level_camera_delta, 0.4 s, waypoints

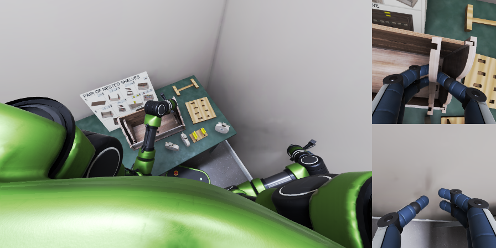R 632 671 146, 77 61 18, 49 -39 -78, 16, tips 0 -17 145, 12 16 146, -12 16 146. L -107 689 429, -12 91 40, 89 -8 45, 5, tips 0 11 144, 12 -12 146, -12 -11 147. Base. Camera 861, 0 91 42, 100 0 0

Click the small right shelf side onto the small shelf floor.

R500500499500500500499t500501501i500500500m500500500 L514530506500500500495t500472483i500526486m500528484 B500500500
